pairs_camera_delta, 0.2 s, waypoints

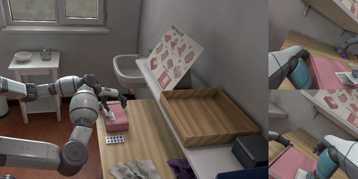R -122 107 1434, 17 81 56, 95 -28 13, 72, tips 20 17 153, 30 109 154, 5 110 154. L -146 125 1578, 16 89 -43, -97 6 -25, 119, tips 21 23 146, 30 -136 149, 6 -129 155. Base. Camera 1746, 8 -85 -51

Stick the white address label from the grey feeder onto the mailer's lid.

R: position x=+8 y=+0 z=+5 rotation rx=+0.2 ry=+0.2 rz=+0.0 grip=+1 thumb thumb_x=+1 thumb_y=+0 thumb_z=+0 index index_x=+0 index_y=+0 index_z=+0 middle middle_x=+0 middle_y=+0 middle_z=+0 | L: position x=+0 y=+0 z=+0 rotation rx=+0.1 ry=-0.2 rz=+0.0 thumb thumb_x=+0 thumb_y=-4 thumb_z=+1 index index_x=+0 index_y=+3 index_z=+1 middle middle_x=+0 middle_y=+9 middle_z=+1
